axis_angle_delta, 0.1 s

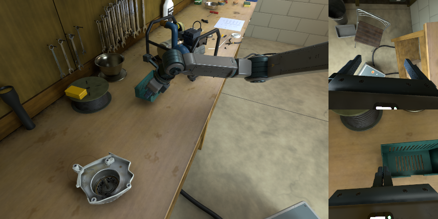R 595 -680 70, 37 -37 -85, -71 -71 0, 2. L 439 380 325, 42 -9 -90, 46 -83 30, 110. Camera 749 -60 574, -25 -69 -68, -94 34 1

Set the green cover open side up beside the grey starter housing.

right position: 0.0 0.0 2.0; rotation: -1.00 -0.05 -0.01 0.3; gripper: 0.0
left position: 0.0 0.1 0.0; rotation: -0.46 -0.89 -0.03 0.1
